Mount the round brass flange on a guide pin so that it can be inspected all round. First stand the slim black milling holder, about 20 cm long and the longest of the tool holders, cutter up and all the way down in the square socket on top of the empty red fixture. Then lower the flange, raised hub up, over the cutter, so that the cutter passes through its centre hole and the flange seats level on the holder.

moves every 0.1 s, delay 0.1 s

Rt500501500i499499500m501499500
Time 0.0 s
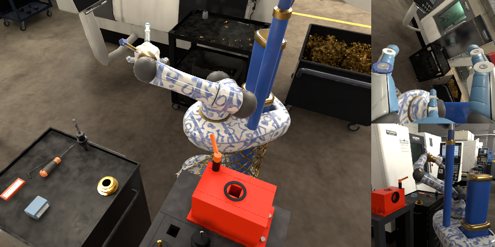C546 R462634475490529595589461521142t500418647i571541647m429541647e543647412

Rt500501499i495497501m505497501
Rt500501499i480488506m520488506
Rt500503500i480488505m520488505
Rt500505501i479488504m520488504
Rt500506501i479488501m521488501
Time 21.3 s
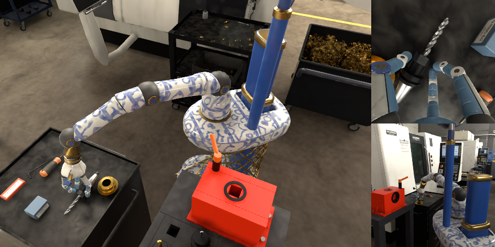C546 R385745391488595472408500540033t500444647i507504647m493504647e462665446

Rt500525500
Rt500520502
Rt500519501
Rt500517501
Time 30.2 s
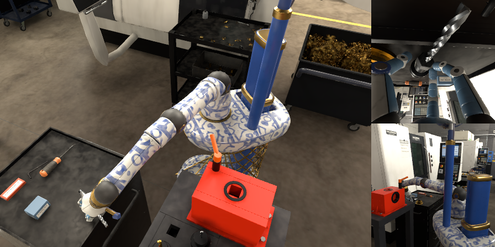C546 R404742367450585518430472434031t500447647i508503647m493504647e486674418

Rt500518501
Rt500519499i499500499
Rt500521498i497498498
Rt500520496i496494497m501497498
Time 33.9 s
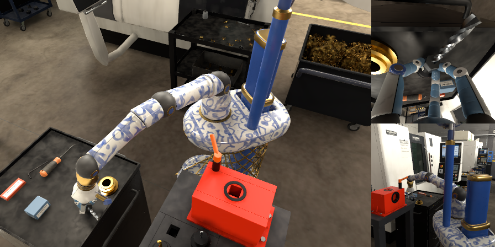C546 R401736369472596494423474441021t500473649i509512648m494511647e477662428

R494487508486502493500
R494488508486503494500
R494488509486504494500
R494489509486504495500
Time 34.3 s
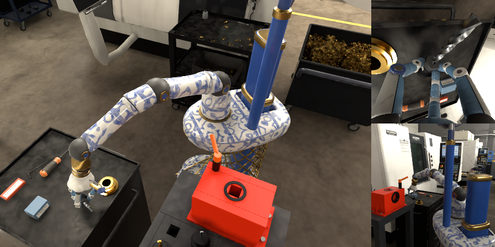C546 R399732372481595476418471450021t500473649i509512648m493511647e472654437

R494490510486505495500
R494491510487505495500
R494492510487506495500
R494492510486506495500
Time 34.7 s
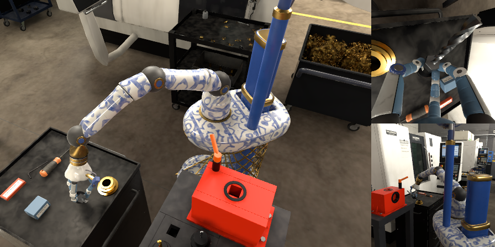C546 R396729375485590459413468462021t500473649i509512648m493511648e468649448

R494493510486507495500
R493493510487507494500
R493494510487507494500
R493495511487507494500
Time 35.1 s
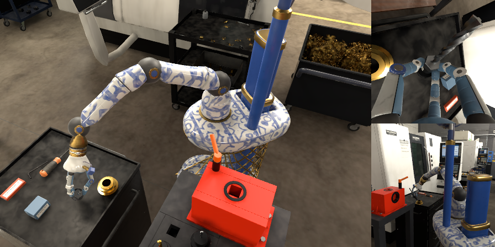C546 R394726378487582444407469478021t500473649i509512648m493511648e464646458

R493495512487508494500
R492494511487508493500
R492492511488507493500
R492488512488507492500
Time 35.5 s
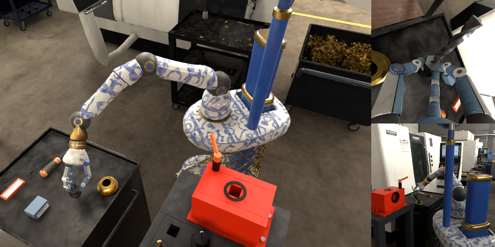C546 R390724382487571431403476494021t500473649i509512648m493511648e460647468

R492486512488507491500
R491483512488506491500
R491481511488505490500
R491479511489504490500
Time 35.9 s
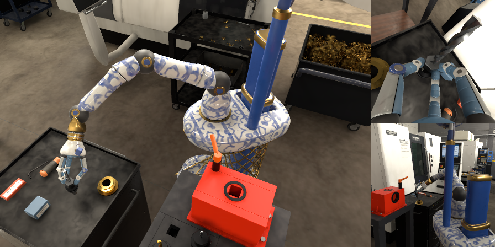C546 R386717387489559420401491507021t500473649i509512648m493511648e456650479

R492478510490502491500
R494482507492501493500
R496487505494501495500
R498492503
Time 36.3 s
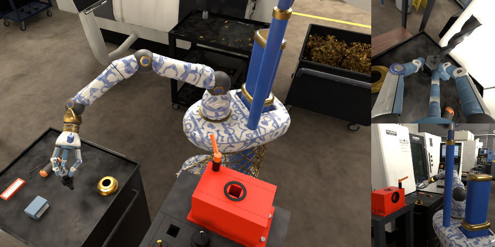C546 R384711389492551415400501510021t500473649i509512648m493511648e455652482

hold
hold
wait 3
R501499500
hold
